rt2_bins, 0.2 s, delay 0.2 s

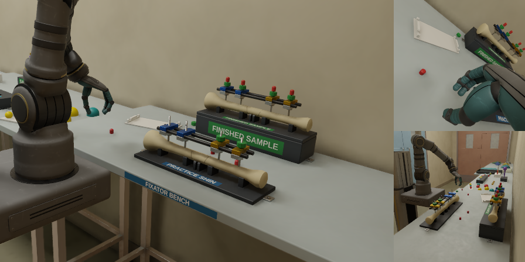R 322 148 100, 0 -1 -100, 88 -47 1, 33, tips 12 16 104, 20 62 105, 6 62 105. Base. Camera -392 -775 423, 76 57 -31, 62 -78 7

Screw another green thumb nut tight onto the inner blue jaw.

0 117 148 111 128 127 145 151 128 128 128 128 128 128 128 128 128 128 128 128
